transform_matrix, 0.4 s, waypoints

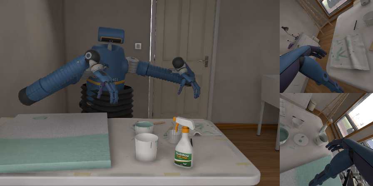R 656 -526 249, 0 0 -100, 100 0 0, 116, tips 15 -27 139, 23 111 142, 6 111 142, -11 111 137. L 722 131 189, 0 0 -100, -100 0 0, 116, tips 15 27 139, 23 -111 142, 6 -111 142, -10 -112 137. Camera 1716 -1380 567, -68 71 -21, 72 69 2
right matrix: -0.001 1.000 -0.002 0.656 1.000 0.001 0.001 -0.526 0.001 -0.002 -1.000 0.249; gripper: 0.116; thumb: 0.015 -0.027 0.139; index: 0.023 0.111 0.142; middle: 0.006 0.111 0.142; ring: -0.011 0.111 0.137
left matrix: 0.001 -1.000 -0.001 0.722 -1.000 -0.001 0.001 0.131 -0.001 0.001 -1.000 0.189; gripper: 0.116; thumb: 0.015 0.027 0.139; index: 0.023 -0.111 0.142; middle: 0.006 -0.111 0.142; ring: -0.010 -0.112 0.137

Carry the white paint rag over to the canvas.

right matrix: 0.023 0.996 -0.084 0.649 0.999 -0.026 -0.037 -0.515 -0.039 -0.083 -0.996 0.252
left matrix: 0.001 -1.000 -0.001 0.722 -1.000 -0.001 0.001 0.131 -0.001 0.001 -1.000 0.190
